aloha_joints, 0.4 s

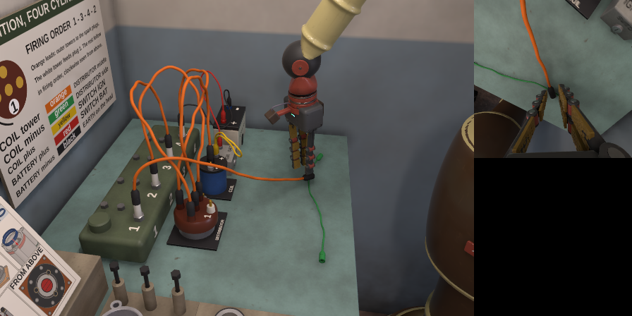R joints 56 12 53 85 -8 35 143, 282 -416 858, -12 3 -99, -21 -98 0, 26. Torso joints 268. Base. Camera 969 184 1471, -51 -65 -55, -78 62 0
[0.981, 0.212, 0.923, 1.491, -0.147, 0.609, 2.495, 0.20, 0.268, 0.000, 0.000, 0.000]

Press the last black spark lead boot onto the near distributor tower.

[0.979, 0.218, 0.928, 1.488, -0.155, 0.599, 2.499, 0.20, 0.268, 0.000, 0.000, 0.000]
